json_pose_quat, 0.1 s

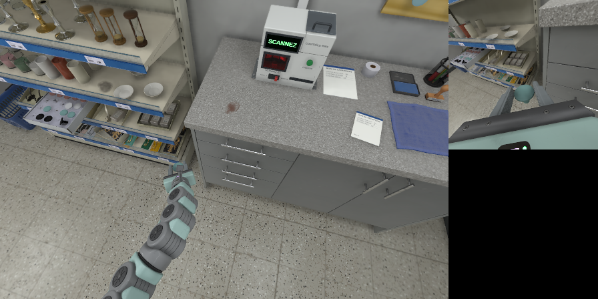R 276 491 793, 16 80 -58, 98 -20 0, 49. Base. Head 60 60. Camera 254 58 1604, 25 43 -87, 87 -50 0
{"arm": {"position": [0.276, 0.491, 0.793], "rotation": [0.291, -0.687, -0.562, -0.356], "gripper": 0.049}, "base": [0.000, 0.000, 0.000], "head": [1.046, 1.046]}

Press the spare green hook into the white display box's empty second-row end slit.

{"arm": {"position": [0.275, 0.492, 0.793], "gripper": 0.039}, "base": [-0.008, 0.012, 0.000]}
